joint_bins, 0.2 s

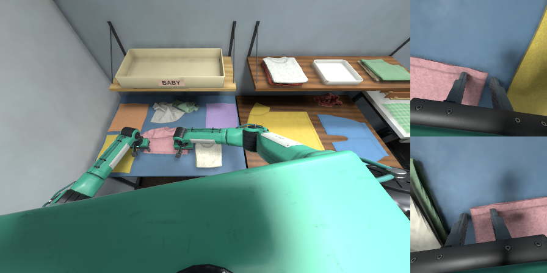R joints 45 5 -87 67 48 -72 77, 505 47 14, 0 0 -100, 18 98 0, 40. L joints 24 30 -40 74 39 -77 13, 562 310 14, 1 0 -100, 19 98 0, 40. Torso joints 832. Base. Camera 119 -11 847, 49 -9 -87, -18 -98 0

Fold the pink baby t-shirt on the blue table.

128 128 128 128 128 128 128 93 128 128 128 128 128 128 128 94 128 128 128 128
